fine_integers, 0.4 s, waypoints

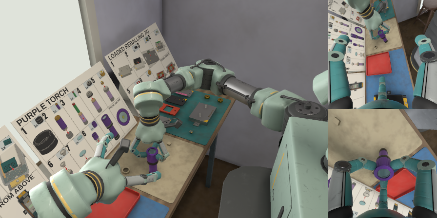R 455 -208 96, -1 -2 -100, 1 100 -2, 33, tips 0 -22 131, 24 12 130, -20 15 129. L 449 23 282, -3 -80 -60, -100 0 5, 142, tips 0 82 147, 71 -41 147, -71 -41 147. Camera 233 420 794, 22 -76 -61, -96 -27 -1
45542,-20765,9625,-155,-31297,237,3344,0,-2195,13138,2381,1246,13027,-2012,1540,12933,44881,2338,28242,16731,-16257,7922,14210,0,8201,14657,7111,-4103,14652,-7109,-4105,14653

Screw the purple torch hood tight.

45577,-20810,9594,-255,-31203,321,1828,0,-1946,12991,1908,1007,12926,-1583,1224,12787,45035,2278,28174,16747,-16258,7894,14210,0,8202,14656,7111,-4104,14652,-7110,-4105,14652
